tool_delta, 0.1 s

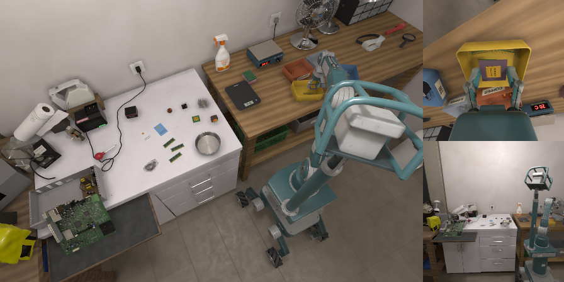R 552 1039 958, 0 100 0, -100 0 -5, 43. Base. Camera 1161, -5 87 50, 100 6 0

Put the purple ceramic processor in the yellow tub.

R490500505500500500491 B500500500
